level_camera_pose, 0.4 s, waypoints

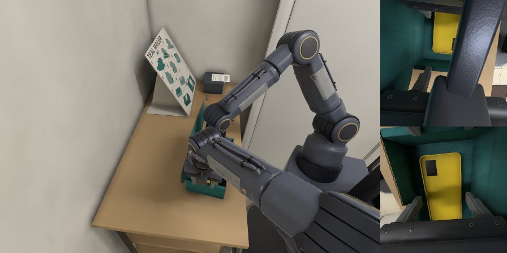R 83 630 456, 0 100 0, -96 0 27, 88. L 45 597 348, 3 99 11, 97 0 -25, 48. Base. Camera 680, 0 70 72, 100 0 0
R521658364500600500404500527088 L511649337503599511597500475048 B500500500

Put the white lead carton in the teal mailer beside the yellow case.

R524644373500600501408500540063 L511652337503599510597500475049
